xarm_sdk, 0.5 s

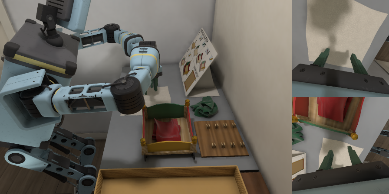R 509 -91 937, -1 0 -100, -96 -28 1, 45. L 512 94 846, -1 1 -100, -98 22 1, 66. Base. Camera 351 -964 1527, 12 81 -58, 98 -20 -7
right.set_servo_cartesian([508.6, -91.0, 936.7, 179.5, -0.1, -73.6])
right.set_gripper_position(347)
left.set_servo_cartesian([511.7, 93.6, 846.4, 179.4, 0.4, -102.6])
left.set_gripper_position(510)
base.move(0.0, 0.0, 0.0)

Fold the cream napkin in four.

right.set_servo_cartesian([494.5, -48.8, 894.3, 179.7, -0.6, -93.7])
right.set_gripper_position(339)
left.set_servo_cartesian([524.1, 150.9, 843.0, 179.6, 0.2, -102.6])
left.set_gripper_position(363)
